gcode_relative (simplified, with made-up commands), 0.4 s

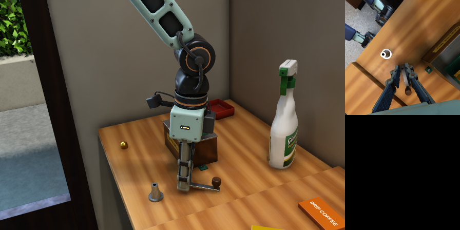R 462 -61 26, -9 7 -99, 63 77 -1, 17. Base. Camera 195 -598 466, 38 82 -43, 89 -45 -7

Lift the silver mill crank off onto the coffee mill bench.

G91 G1 X0.0 Y0.0 Z0.0 A0.0 B0.0 C0.0 S42.3
